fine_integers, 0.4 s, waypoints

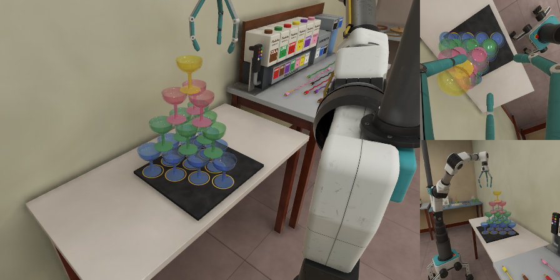R 454 -383 534, 0 0 -100, -25 97 0, 100, tips 0 -56 200, 49 28 200, -49 28 200. Base. Camera 64 422 771, 38 -75 -55, -89 -45 0
45441,-38320,53412,-4017,31132,53,9952,0,-5596,19960,4863,2841,19956,-4862,2818,19980,0,0,0

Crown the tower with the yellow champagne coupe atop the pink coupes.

done
